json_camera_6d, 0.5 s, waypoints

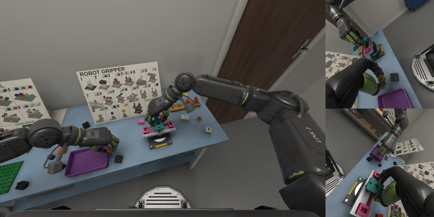R -22 61 531, -2 66 75, -97 17 -17, 34, tips 14 23 124, 24 71 125, 7 72 125, -10 43 56, -22 42 50. L -230 174 496, 0 65 76, -92 30 -26, 16, tips 16 -32 124, 24 -62 124, 7 -63 125, -10 -43 56, -22 -42 51. Base. Head 0 49. Camera 1403, 0 -66 -75
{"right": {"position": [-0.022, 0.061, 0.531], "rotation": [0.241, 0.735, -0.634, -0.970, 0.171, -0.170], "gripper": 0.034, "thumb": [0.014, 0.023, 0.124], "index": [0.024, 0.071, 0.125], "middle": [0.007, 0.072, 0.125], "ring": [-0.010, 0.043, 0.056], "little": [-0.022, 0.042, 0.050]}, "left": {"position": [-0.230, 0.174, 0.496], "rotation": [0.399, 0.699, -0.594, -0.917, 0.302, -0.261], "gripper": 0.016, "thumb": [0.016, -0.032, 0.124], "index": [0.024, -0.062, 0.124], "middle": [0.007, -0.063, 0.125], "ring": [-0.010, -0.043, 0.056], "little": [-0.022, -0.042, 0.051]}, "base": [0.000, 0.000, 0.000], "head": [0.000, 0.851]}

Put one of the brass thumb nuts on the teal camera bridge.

{"right": {"position": [-0.022, 0.063, 0.536], "rotation": [0.221, 0.738, -0.638, -0.975, 0.157, -0.156], "gripper": 0.019, "thumb": [0.018, 0.054, 0.114], "index": [0.021, 0.054, 0.121], "middle": [0.005, 0.057, 0.120], "ring": [-0.011, 0.042, 0.056], "little": [-0.021, 0.041, 0.051]}, "left": {"position": [-0.231, 0.174, 0.496], "rotation": [0.399, 0.699, -0.593, -0.917, 0.302, -0.261], "gripper": 0.001, "thumb": [0.018, -0.052, 0.117], "index": [0.022, -0.052, 0.121], "middle": [0.007, -0.053, 0.120], "ring": [-0.010, -0.043, 0.056], "little": [-0.022, -0.042, 0.051]}, "base": [0.000, 0.000, 0.000], "head": [-0.002, 0.850]}
